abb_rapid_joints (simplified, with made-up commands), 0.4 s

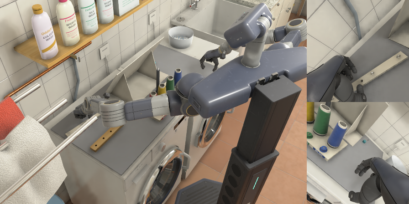R joints 59 96 -114 98 90 -28 5, 511 -217 113, 0 0 -100, 82 57 0, 48, tips 15 15 124, 24 78 125, 7 79 126, -9 40 66, -22 39 60. L joints 71 87 -123 66 84 -23 25, 530 534 32, 0 0 -100, -95 -31 0, 19, tips 17 -23 106, 17 -71 107, 6 -44 75, -10 -40 66, -21 -39 60. Torso joints 637. Base. Camera -605 739 1229, 63 -33 -70, -47 -88 0
T_ROB_R: MoveAbsJ [59.1,95.9,-114.3,97.9,89.6,-27.9,4.6], v10, fine, tool0;
T_ROB_R: g_MoveTo 48.4;
T_ROB_R: Set_thumb [15.2,15.2,124.2];
T_ROB_R: Set_index [23.7,78.3,125.3];
T_ROB_R: Set_middle [6.6,79.0,125.7];
T_ROB_R: Set_ring [-9.5,39.9,65.5];
T_ROB_R: Set_little [-21.5,38.7,59.6];
T_ROB_L: MoveAbsJ [71.2,86.5,-123.0,66.1,83.9,-22.9,24.7], v10, fine, tool0;
T_ROB_L: g_MoveTo 19.3;
T_ROB_L: Set_thumb [17.1,-22.9,106.1];
T_ROB_L: Set_index [16.9,-70.6,107.5];
T_ROB_L: Set_middle [5.9,-43.6,74.6];
T_ROB_L: Set_ring [-9.7,-40.3,66.3];
T_ROB_L: Set_little [-21.0,-38.8,59.5];
Set_torso [637.3];
Set_base [0.0,0.0,0.0];

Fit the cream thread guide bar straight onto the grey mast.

T_ROB_R: g_MoveTo 49.0;
T_ROB_R: Set_thumb [15.4,15.3,124.3];
T_ROB_R: Set_index [23.6,78.5,125.3];
T_ROB_R: Set_middle [6.6,79.7,125.7];
T_ROB_R: Set_ring [-9.5,39.9,65.0];
T_ROB_R: Set_little [-21.4,38.6,59.5];
T_ROB_L: MoveAbsJ [71.3,86.3,-123.0,66.1,83.6,-22.7,24.9], v10, fine, tool0;
T_ROB_L: g_MoveTo 19.4;
T_ROB_L: Set_thumb [17.2,-22.8,106.1];
T_ROB_L: Set_index [16.9,-70.7,107.5];
T_ROB_L: Set_middle [6.6,-43.9,74.5];
T_ROB_L: Set_ring [-9.2,-40.2,65.9];
T_ROB_L: Set_little [-20.7,-38.7,59.5];
Set_base [0.0,0.1,0.0];
